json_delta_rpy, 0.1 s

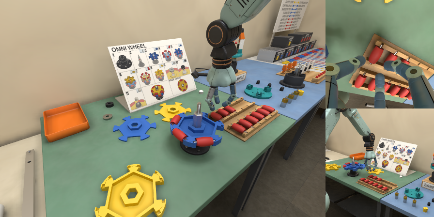R 404 -168 84, -3 -17 -99, -16 -97 17, 31, tips 0 -37 147, 15 8 147, -14 9 147. Base. Camera 183 350 376, 62 -60 -51, -71 -71 -2

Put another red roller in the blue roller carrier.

{"arm": {"position": {"x": -0.6, "y": -1.4, "z": -9.1}}}
